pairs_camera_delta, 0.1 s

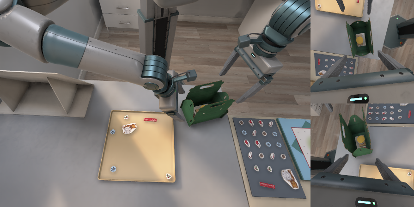R 106 7 583, 43 32 84, -6 94 -33, 108. L 293 -68 556, -10 50 86, -26 -85 47, 122. Base. Camera 644, 4 -49 -87

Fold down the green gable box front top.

R: position x=+9 y=+15 z=+33 rotation rx=-7.2 ry=+1.3 rz=-18.9 grip=+12 | L: position x=-18 y=+5 z=+1 rotation rx=+0.8 ry=+3.1 rz=-1.7 | base forward=+0 left=+0 turn_left=+0.0
